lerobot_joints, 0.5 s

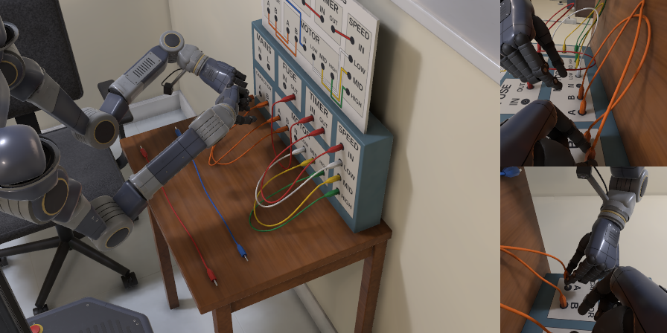R joints -42 35 27 79 26 -53 -98, 615 102 117, 79 13 -60, -1 98 21, 11, tips 15 28 125, 16 65 125, 6 44 74, -10 40 66, -21 39 59. L joints 6 37 22 68 50 -81 -125, 654 216 77, 75 -11 -65, -3 98 -21, 1, tips 15 -35 125, 16 -58 126, 7 -44 65, -10 -42 58, -22 -41 53. Torso joints 526. Base. Camera 137 -1064 1120, 27 67 -69, 91 -41 -3
{"right_j1.pos": -42.1, "right_j2.pos": 34.8, "right_j3.pos": 27.4, "right_j4.pos": 79.1, "right_j5.pos": 25.5, "right_j6.pos": -53.1, "right_j7.pos": -97.9, "right_grip.pos": 11, "right_thumb_x.pos": 14.9, "right_thumb_y.pos": 28.5, "right_thumb_z.pos": 124.8, "right_index_x.pos": 15.5, "right_index_y.pos": 65.2, "right_index_z.pos": 125.5, "right_middle_x.pos": 6.2, "right_middle_y.pos": 43.7, "right_middle_z.pos": 74.0, "right_ring_x.pos": -9.8, "right_ring_y.pos": 39.9, "right_ring_z.pos": 65.5, "right_little_x.pos": -21.1, "right_little_y.pos": 39.0, "right_little_z.pos": 59.4, "left_j1.pos": 5.5, "left_j2.pos": 37.3, "left_j3.pos": 22.3, "left_j4.pos": 67.8, "left_j5.pos": 50.0, "left_j6.pos": -81.0, "left_j7.pos": -124.7, "left_grip.pos": 1, "left_thumb_x.pos": 15.2, "left_thumb_y.pos": -34.8, "left_thumb_z.pos": 124.5, "left_index_x.pos": 15.7, "left_index_y.pos": -58.2, "left_index_z.pos": 126.2, "left_middle_x.pos": 6.6, "left_middle_y.pos": -44.2, "left_middle_z.pos": 65.5, "left_ring_x.pos": -9.9, "left_ring_y.pos": -41.6, "left_ring_z.pos": 57.8, "left_little_x.pos": -21.8, "left_little_y.pos": -40.8, "left_little_z.pos": 53.0, "t1.pos": 526.2, "forward.pos": 0.0, "left.pos": 0.0, "turn_left.pos": 0.0}

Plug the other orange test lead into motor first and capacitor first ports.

{"right_j1.pos": -42.1, "right_j2.pos": 34.8, "right_j3.pos": 27.4, "right_j4.pos": 79.1, "right_j5.pos": 25.6, "right_j6.pos": -53.1, "right_j7.pos": -97.9, "right_grip.pos": 11, "right_thumb_x.pos": 14.7, "right_thumb_y.pos": 28.5, "right_thumb_z.pos": 124.8, "right_index_x.pos": 15.4, "right_index_y.pos": 65.4, "right_index_z.pos": 124.7, "right_middle_x.pos": 6.1, "right_middle_y.pos": 43.8, "right_middle_z.pos": 74.2, "right_ring_x.pos": -9.9, "right_ring_y.pos": 39.9, "right_ring_z.pos": 65.2, "right_little_x.pos": -20.8, "right_little_y.pos": 39.0, "right_little_z.pos": 59.3, "left_j1.pos": 4.8, "left_j2.pos": 37.3, "left_j3.pos": 22.5, "left_j4.pos": 67.5, "left_j5.pos": 48.7, "left_j6.pos": -77.2, "left_j7.pos": -123.1, "left_grip.pos": 0, "left_thumb_x.pos": 16.0, "left_thumb_y.pos": -42.2, "left_thumb_z.pos": 122.5, "left_index_x.pos": 16.7, "left_index_y.pos": -49.8, "left_index_z.pos": 123.4, "left_middle_x.pos": 6.6, "left_middle_y.pos": -44.2, "left_middle_z.pos": 65.6, "left_ring_x.pos": -10.1, "left_ring_y.pos": -41.1, "left_ring_z.pos": 58.0, "left_little_x.pos": -21.5, "left_little_y.pos": -40.8, "left_little_z.pos": 53.2, "t1.pos": 526.1, "forward.pos": 0.1, "left.pos": 0.0, "turn_left.pos": 0.0}
